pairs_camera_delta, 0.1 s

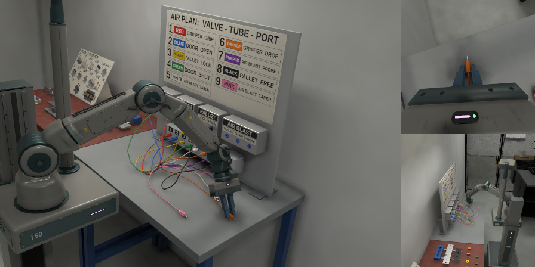R 107 294 1410, 18 98 -6, -87 13 -48, 15. Base. Camera 1686, 8 -91 -40

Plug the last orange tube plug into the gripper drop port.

position x=-1 y=-3 z=-1 rotation rx=+0.0 ry=+0.0 rz=+0.1 grip=-15 | base forward=+0 left=+0 turn_left=+0.0
